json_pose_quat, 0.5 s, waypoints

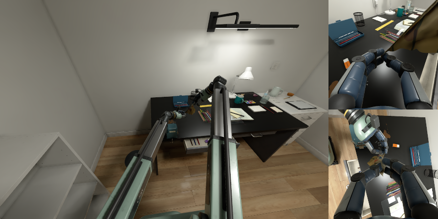R 739 -331 1059, 36 37 -85, 93 -16 33, 0, tips 0 -7 146, 12 6 148, -12 5 147. L 798 -273 911, 55 -73 -41, -80 -60 0, 0, tips 0 5 147, 12 -5 148, -12 -5 148. Camera 47 -11 1535, 80 -9 -60, -11 -99 0
{"right": {"position": [0.739, -0.331, 1.059], "rotation": [0.016, -0.712, -0.648, -0.270], "gripper": 0.000, "thumb": [0.000, -0.007, 0.146], "index": [0.012, 0.006, 0.148], "middle": [-0.012, 0.005, 0.147]}, "left": {"position": [0.798, -0.273, 0.911], "rotation": [0.242, 0.750, -0.375, 0.488], "gripper": 0.000, "thumb": [0.000, 0.005, 0.147], "index": [0.012, -0.005, 0.148], "middle": [-0.012, -0.005, 0.148]}}

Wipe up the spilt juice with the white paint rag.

{"right": {"thumb": [0.000, 0.005, 0.141], "index": [0.012, -0.005, 0.143], "middle": [-0.012, -0.003, 0.143]}, "left": {"position": [0.799, -0.274, 0.911], "thumb": [0.000, -0.007, 0.142], "index": [0.012, 0.004, 0.144], "middle": [-0.012, 0.004, 0.144]}}
